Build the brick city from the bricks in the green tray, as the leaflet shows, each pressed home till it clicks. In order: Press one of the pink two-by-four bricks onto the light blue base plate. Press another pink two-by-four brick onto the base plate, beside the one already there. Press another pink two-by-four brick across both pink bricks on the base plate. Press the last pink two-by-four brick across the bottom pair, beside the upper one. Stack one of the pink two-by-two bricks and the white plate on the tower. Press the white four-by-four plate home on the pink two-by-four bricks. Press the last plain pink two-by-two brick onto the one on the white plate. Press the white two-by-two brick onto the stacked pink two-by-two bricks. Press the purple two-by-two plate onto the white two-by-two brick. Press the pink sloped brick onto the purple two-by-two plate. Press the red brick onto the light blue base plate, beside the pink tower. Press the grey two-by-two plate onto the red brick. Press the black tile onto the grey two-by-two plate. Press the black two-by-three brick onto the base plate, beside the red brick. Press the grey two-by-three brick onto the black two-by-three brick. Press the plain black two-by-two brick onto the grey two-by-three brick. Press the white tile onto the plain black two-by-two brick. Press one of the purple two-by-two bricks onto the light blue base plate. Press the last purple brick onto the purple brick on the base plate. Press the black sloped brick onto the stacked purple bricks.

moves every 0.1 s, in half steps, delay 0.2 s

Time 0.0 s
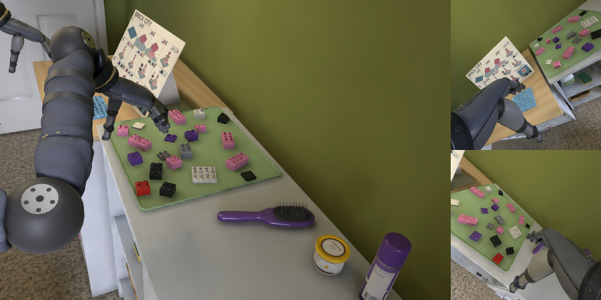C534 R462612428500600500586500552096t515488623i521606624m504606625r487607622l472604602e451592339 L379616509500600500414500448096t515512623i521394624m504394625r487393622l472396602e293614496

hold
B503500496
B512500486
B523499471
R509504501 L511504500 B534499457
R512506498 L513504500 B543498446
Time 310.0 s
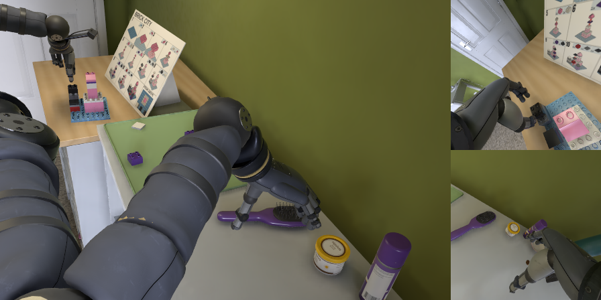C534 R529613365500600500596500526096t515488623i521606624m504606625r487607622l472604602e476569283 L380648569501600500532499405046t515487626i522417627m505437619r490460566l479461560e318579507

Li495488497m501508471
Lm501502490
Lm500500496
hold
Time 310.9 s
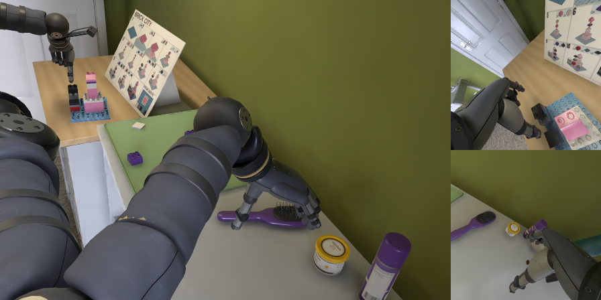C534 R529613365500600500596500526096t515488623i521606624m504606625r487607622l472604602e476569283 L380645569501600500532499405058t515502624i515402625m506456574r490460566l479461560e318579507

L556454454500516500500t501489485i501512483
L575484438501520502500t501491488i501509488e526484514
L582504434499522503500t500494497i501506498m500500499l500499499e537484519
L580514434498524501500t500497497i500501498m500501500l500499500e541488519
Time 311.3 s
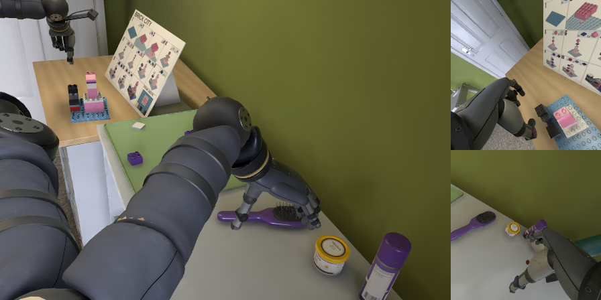C534 R529612365500600500596500526096t515488623i521606624m504606625r487607622l472604602e476569283 L386631563501600500526500403035t516487613i515419615m506456574r490460566l479461560e318577507

L580520432500524500500t500493498i500503499m500500499e546492520
L580520432500522500500t501487495i501510495m500500497r500499498l501500498e548494521
L578522433500522500500t500501499i500500499m500500501r500499500l501500500e554494521
L580520434500524500500r500500501e558490519
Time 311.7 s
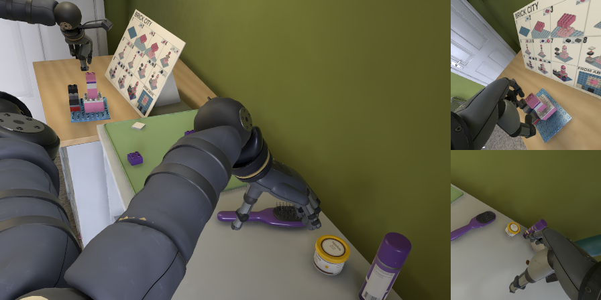C534 R529613365500600500596500526096t515488623i521606624m504606625r487607622l472604602e476569283 L404633549500600500509500400025t516480607i516424609m506457574r490460566l478460559e326574511

L580520432500524500500m500500502e568490518
L580520432497522499500t500504501
L580522432497522499500
L578524435500522500500
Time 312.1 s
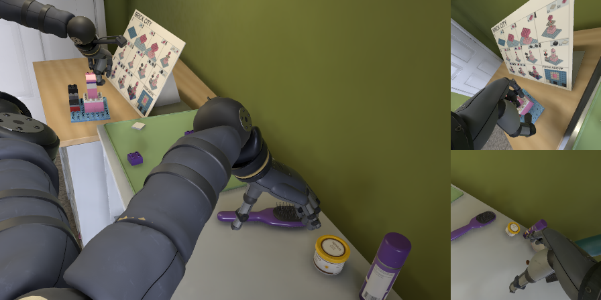C534 R529613365500600500596500526096t515488623i521606624m504606625r487607622l472604602e476569283 L421637534500600501492501400025t516480606i516425607m506457574r490460566l479461559e340572515

L577528436500522500500e581504506
L572536440500520500500e580508503
L560544448500518500500e570514500
L542548463499514498500
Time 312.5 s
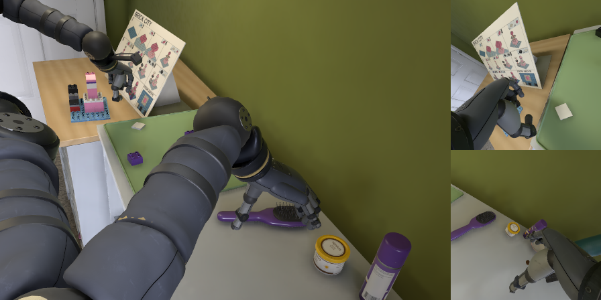C534 R529613365500600500596500526096t515488623i521606624m504606625r487607622l472604602e476569283 L440644518499600500474500404026t516482607i516425607m506456574r490460566l479460559e361574517

L523546481
L508534493
L501514497500502500500
L500502500
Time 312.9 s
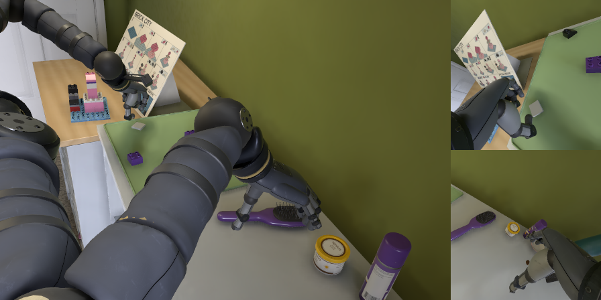C534 R529613365500600500596500526096t515488623i521606624m504606625r487607622l472604602e476569283 L448653511500600500466500406026t516482607i516425607m506456574r490460566l479460559e369577517

hold
hold
L499514503
L499526503
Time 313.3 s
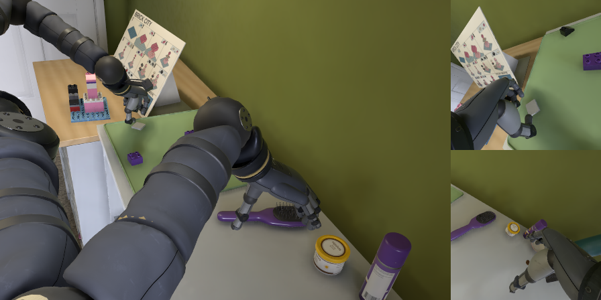C534 R529613365500600500596500526096t515488623i521606624m504606625r487607622l472604602e476569283 L448655511500600500465500406026t516482607i516425607m506456574r490460566l479460559e369578517

L501532502
L500528500
L500522500
L500516500
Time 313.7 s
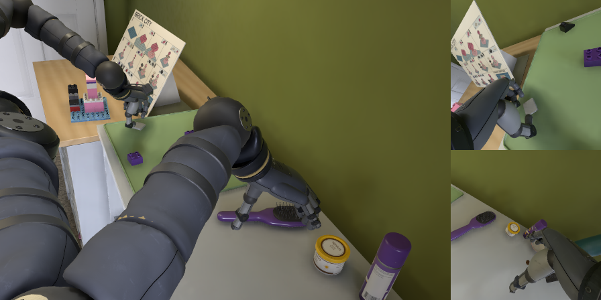C534 R529613365500600500596500526096t515488623i521606624m504606625r487607622l472604602e476569283 L448659512500600500465500406026t516482607i516425607m506456574r490460566l479460559e370581517

L500510500
L500506500
L500504500
hold
